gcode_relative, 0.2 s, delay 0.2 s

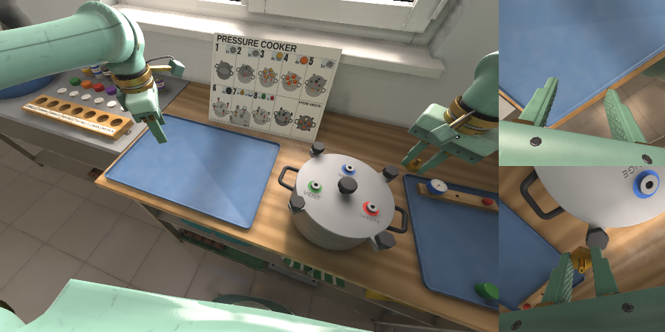R 461 -314 971, 0 0 -100, 62 79 0, 22. L 485 280 974, 1 -1 -100, -90 -44 -1, 56. Base. Head 8 54. Camera 158 10 1316, 58 8 -81, 14 -99 0

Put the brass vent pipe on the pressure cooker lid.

T1 G91 G1 X-10.3 Y54.4 Z6.5 A0.1 B-0.2 C16.6 S0.0
